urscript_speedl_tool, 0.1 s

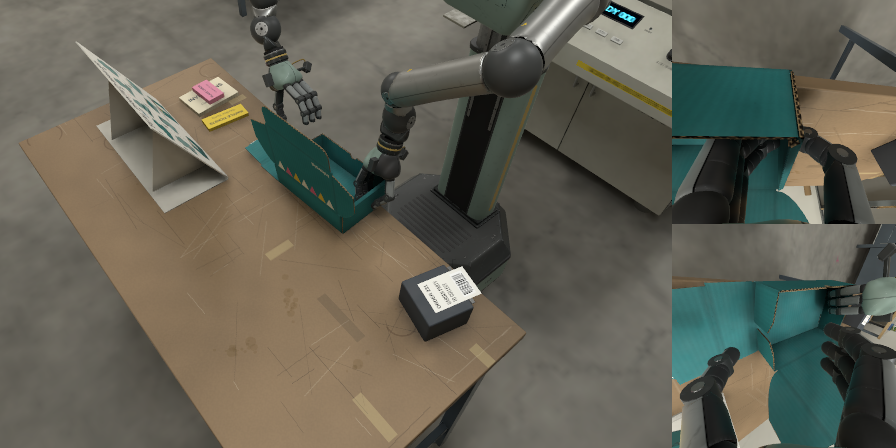R -92 919 1057, 33 77 -55, 66 -61 -44, 97, tips 0 -62 146, 23 53 147, 0 52 147, -23 52 147. L 97 1015 859, -23 92 -31, 69 -7 -72, 5, tips 0 13 144, 23 -10 145, 0 -10 145, -23 -9 147. Base. Camera 1053, 1 79 61, 100 -1 0

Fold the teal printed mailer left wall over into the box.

speedl(in_tool([-0.015, 0.131, 0.088, 0.26, 0.11, 0.92]), a=5) # right
rq_move(82) # right
set_thumb([0.000, 0.025, 0.001]) # right
set_index([0.000, -0.030, -0.001]) # right
set_middle([0.000, 0.000, 0.000]) # right
set_ring([0.000, -0.024, -0.001]) # right
speedl(in_tool([0.000, 0.000, 0.000, 0.00, 0.00, 0.00]), a=5) # left
rq_move(254) # left
set_thumb([0.000, 0.000, 0.000]) # left
set_index([0.000, 0.000, 0.000]) # left
set_middle([0.000, 0.000, 0.000]) # left
set_ring([0.000, 0.000, 0.000]) # left
set_base([0.000, 0.000, 0.00])
